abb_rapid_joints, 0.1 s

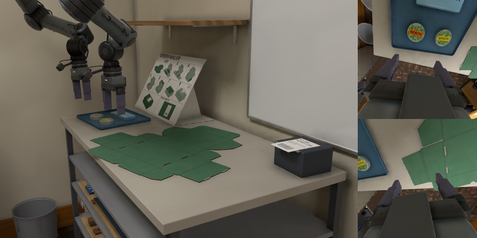R joints 34 40 -70 94 -70 -41 120, 352 -207 112, 0 0 -100, 14 -99 0, 94. L joints 32 30 -73 96 -67 -46 144, 313 86 111, 1 -10 -99, 14 -99 10, 94. Torso joints 707. Base. Camera -70 -1492 422, 46 85 -25, 88 -47 -1
T_ROB_R: MoveAbsJ [33.7,40.5,-69.7,94.3,-69.6,-40.7,120.4], vmax, fine, tool0;
T_ROB_R: g_MoveTo 94.0;
T_ROB_L: MoveAbsJ [31.6,29.8,-73.3,96.3,-67.2,-46.4,144.0], vmax, fine, tool0;
T_ROB_L: g_MoveTo 94.0;
Set_torso [707.2];
Set_base [0.0,0.0,0.0];

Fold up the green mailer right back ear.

T_ROB_R: MoveAbsJ [33.7,40.6,-69.7,94.3,-69.3,-40.8,120.2], vmax, fine, tool0;
T_ROB_R: g_MoveTo 54.0;
T_ROB_L: MoveAbsJ [31.5,29.9,-73.3,96.4,-66.9,-46.5,143.7], vmax, fine, tool0;
T_ROB_L: g_MoveTo 54.0;
